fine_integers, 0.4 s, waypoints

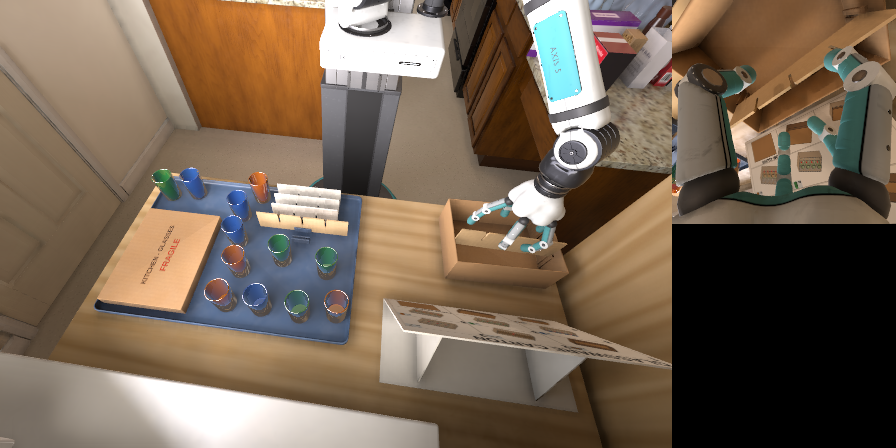R 553 406 963, 6 0 -100, 100 4 6, 79, tips 0 -61 147, 74 -24 147, 24 33 147, -23 33 146, -85 -28 146. Base. Camera 986 47 1552, -56 -6 -83, -14 99 2
55295,40559,96268,21526,22294,576,7852,0,-6097,14653,7363,-2405,14656,2382,3278,14667,-2347,3275,14647,-8506,-2758,14623,0,0,0

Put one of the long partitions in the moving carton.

58531,33723,94850,21819,22589,100,7894,0,-6111,14652,7327,-2396,14638,2393,3225,14687,-2307,3236,14642,-8455,-2724,14657,0,-2,2
